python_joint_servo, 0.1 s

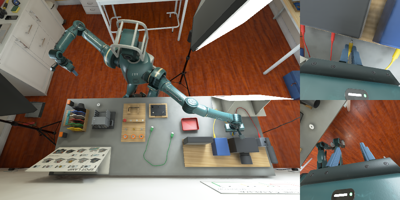R joints 4 123 13 106 127 -96 21, 340 -396 238, 0 0 -100, 0 -100 0, 60. L joints 124 65 85 45 73 62 99, 81 887 73, 6 38 -92, 52 -80 -30, 11. Torso joints 254. Base. Camera 524 491 1143, -30 -24 -92, -53 85 -4
right.servo_j([0.073, 2.150, 0.231, 1.852, 2.213, -1.675, 0.362])
right.gripper.move(0.060)
left.servo_j([2.160, 1.126, 1.479, 0.782, 1.276, 1.091, 1.725])
left.gripper.move(0.011)
torso.move(0.254)
base.move(0.000, 0.000, 0.000)

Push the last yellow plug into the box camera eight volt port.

left.servo_j([2.126, 1.141, 1.534, 0.771, 1.266, 1.063, 1.731])
left.gripper.move(0.000)
